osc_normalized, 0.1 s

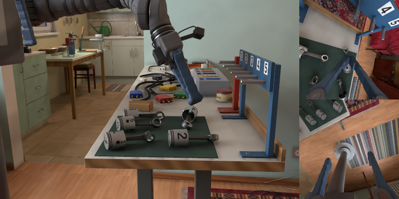R 399 -115 1125, 0 0 -100, 19 -98 0, 124. L 773 101 985, 56 -17 -81, 44 -77 47, 0. Camera 1047 -579 1165, -49 84 -24, 86 50 -2

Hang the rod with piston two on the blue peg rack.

[0.000, 0.000, 0.000, 0.000, 0.000, 0.000, -1.00, 0.003, -0.022, -0.058, -0.055, 0.066, 0.042, 0.66]
